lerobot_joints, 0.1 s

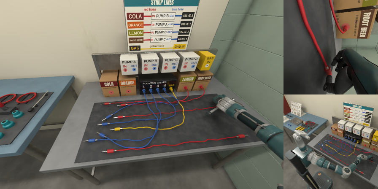R joints 39 69 -51 72 20 -40 16, 581 -632 13, 5 -71 -70, 100 2 5, 16, tips 17 25 106, 17 69 108, 7 44 74, -10 40 66, -21 39 59. Torso joints 595. Base. Head -6 41. Camera 136 -13 564, 75 -8 -66, -10 -99 0
{"j1.pos": 38.9, "j2.pos": 69.1, "j3.pos": -50.6, "j4.pos": 72.3, "j5.pos": 20.3, "j6.pos": -40.2, "j7.pos": 15.9, "grip.pos": 17, "thumb_x.pos": 16.7, "thumb_y.pos": 25.1, "thumb_z.pos": 106.3, "index_x.pos": 17.0, "index_y.pos": 69.2, "index_z.pos": 107.7, "middle_x.pos": 6.5, "middle_y.pos": 43.7, "middle_z.pos": 74.1, "ring_x.pos": -10.2, "ring_y.pos": 40.1, "ring_z.pos": 65.8, "little_x.pos": -21.3, "little_y.pos": 39.0, "little_z.pos": 59.2, "t1.pos": 595.4, "forward.pos": 0.0, "left.pos": 0.0, "turn_left.pos": 0.0, "pan.pos": -5.9, "tilt.pos": 41.0}

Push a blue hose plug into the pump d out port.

{"j1.pos": 38.4, "j2.pos": 68.7, "j3.pos": -50.5, "j4.pos": 71.6, "j5.pos": 19.4, "j6.pos": -39.6, "j7.pos": 16.6, "grip.pos": 18, "thumb_x.pos": 17.4, "thumb_y.pos": 24.7, "thumb_z.pos": 106.2, "index_x.pos": 16.7, "index_y.pos": 69.4, "index_z.pos": 107.9, "middle_x.pos": 6.6, "middle_y.pos": 43.9, "middle_z.pos": 73.6, "ring_x.pos": -10.2, "ring_y.pos": 40.1, "ring_z.pos": 65.4, "little_x.pos": -21.0, "little_y.pos": 38.9, "little_z.pos": 58.8, "t1.pos": 595.5, "forward.pos": -0.1, "left.pos": 0.0, "turn_left.pos": 0.0, "pan.pos": -5.9, "tilt.pos": 41.1}
